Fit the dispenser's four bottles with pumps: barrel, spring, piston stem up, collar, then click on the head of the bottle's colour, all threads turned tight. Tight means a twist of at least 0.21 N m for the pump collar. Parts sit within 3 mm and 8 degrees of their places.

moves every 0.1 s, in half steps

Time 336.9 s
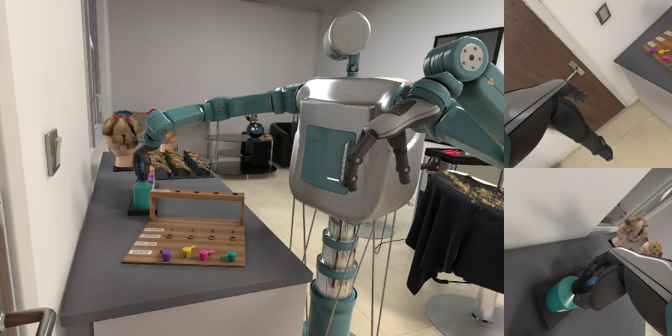C514 R404581543500600500427500568042t515519624i524576626m506575625e469521582 L555533383500600500593500536096t515512623i521394624m504394625e636526399

R500500500498396499500
R500500500498396499500e526480582
R500498500497396501500
R498498499497402501500
R497498501498412499500
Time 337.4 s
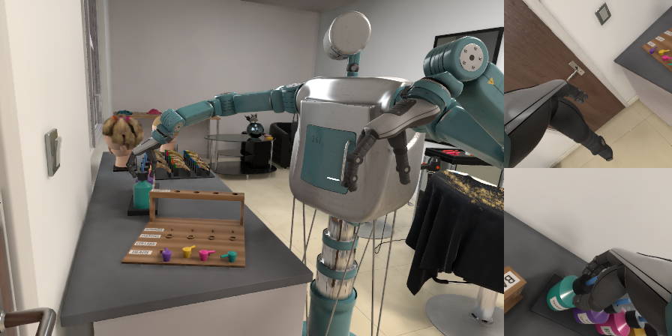C514 R405582543501600500402501480044t515518624i524576626m506576625e476517602 L555533383500600500593500536096t515512623i521394624m504394625e636526399

R497498501500420500500
R497498501499426502500
R497500501497428501500
R497500501498430499500t500503500i500497500m500498500
R498500499499442502500t500506500i500494500m500495500
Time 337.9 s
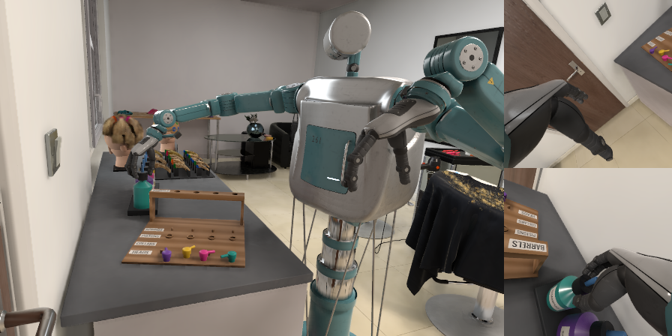C514 R404581543501600500437501422043t515518624i524576626m506576625e476518602 L555533383500600500593500536096t515512623i521394624m504394625e636526399

R501498498499460502500i500494500
R503500499500478500500t500505500i500494500m500495500
R501500498t500504500i500494500m500495500
Rt500501500i500493500m500495500
Rt500499500i500499500m500495500
